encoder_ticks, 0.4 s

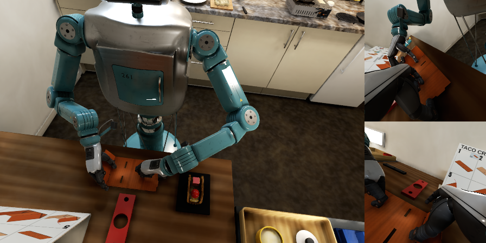R joints 27 23 -43 120 10 -69 58, 471 -40 25, 13 41 -90, 99 4 16, 52, tips 16 1 125, 15 93 125, 6 44 74. L joints 53 40 -59 100 83 -65 -44, 438 107 -1, 1 -3 -100, -1 100 -3, 28, tips 17 -17 107, 16 -75 108, 6 -44 74. Torso joints 299. Base. Camera 755 196 747, -63 0 -78, -11 99 8
2350,2315,1560,3410,2166,1268,2705,52,16,1,125,15,93,125,6,44,74,2649,2500,1379,3191,2995,1306,1544,28,17,-17,107,16,-75,108,6,-44,74,299,0,0,2048

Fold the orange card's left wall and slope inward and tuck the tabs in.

2329,2315,1550,3395,2130,1304,2708,54,9,-2,124,16,92,125,6,44,74,2749,2429,1314,3204,2894,1173,1699,14,16,-20,106,16,-75,108,6,-43,74,298,0,0,2048
